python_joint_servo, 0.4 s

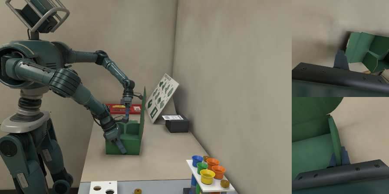R joints 87 34 -125 106 -141 53 -85, 488 -147 874, 50 3 -87, 8 -100 1, 9. L joints 87 56 -116 94 -74 49 -147, 457 246 897, 2 -36 -93, 7 -93 36, 0. Torso joints 475. Base. Camera 617 -1209 1403, -3 97 -24, 100 5 5
right.servo_j([1.526, 0.594, -2.188, 1.857, -2.461, 0.922, -1.484])
right.gripper.move(0.009)
left.servo_j([1.520, 0.970, -2.021, 1.645, -1.292, 0.858, -2.572])
left.gripper.move(0.000)
torso.move(0.475)
base.move(0.000, 0.000, 0.000)

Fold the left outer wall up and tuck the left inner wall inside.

right.servo_j([1.484, 0.579, -2.193, 1.827, -2.533, 0.923, -1.442])
right.gripper.move(0.000)
left.servo_j([1.513, 0.956, -2.018, 1.624, -1.286, 0.861, -2.578])
torso.move(0.474)
